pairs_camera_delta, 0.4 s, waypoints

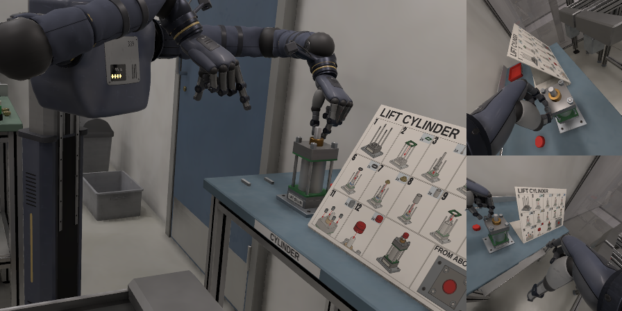R -23 -111 1063, 5 88 47, 85 21 -49, 72, tips 15 -12 123, 15 106 124, 6 44 74, -10 40 66, -21 39 60. L 205 -56 1250, -26 95 15, -52 -27 81, 8, tips 16 -31 124, 17 -63 126, 7 -45 63, -10 -41 57, -22 -42 51. Base. Camera 427, 9 -96 -26

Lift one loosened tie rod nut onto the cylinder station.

R: position x=+0 y=+0 z=+0 grip=-1 thumb thumb_x=+0 thumb_y=+0 thumb_z=+0 index index_x=+0 index_y=+0 index_z=+0 middle middle_x=+0 middle_y=+0 middle_z=+1 ring ring_x=+0 ring_y=+0 ring_z=+0 little little_x=+0 little_y=+0 little_z=+1 | L: position x=+0 y=+5 z=+0 rotation rx=-2.1 ry=+18.4 rz=+4.9 grip=+1 thumb thumb_x=+0 thumb_y=+1 thumb_z=+0 index index_x=-1 index_y=-1 index_z=+0 middle middle_x=+0 middle_y=+0 middle_z=+7 ring ring_x=+0 ring_y=+0 ring_z=+4 little little_x=+1 little_y=+2 little_z=+5 | base forward=+0 left=+0 turn_left=+0.0
